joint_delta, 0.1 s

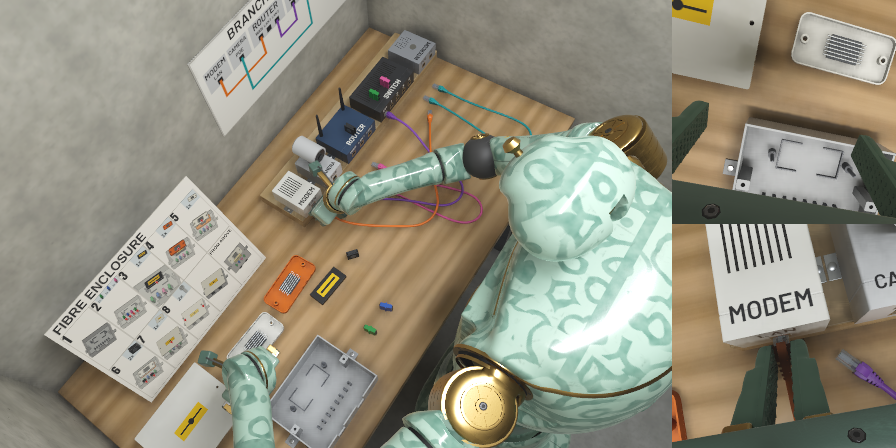R joints 49 6 -61 72 40 -88 82, 577 -34 63, 54 -1 -84, 0 -100 1, 12. L joints 106 77 -123 117 -128 69 -153, 416 385 158, 27 0 -96, 0 -100 0, 110. Torso joints 424. Base. Camera 40 400 1303, 34 -30 -89, -81 -58 -11

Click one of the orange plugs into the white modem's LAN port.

R509493498471494525485488 L498495500494504498499500 B500500500
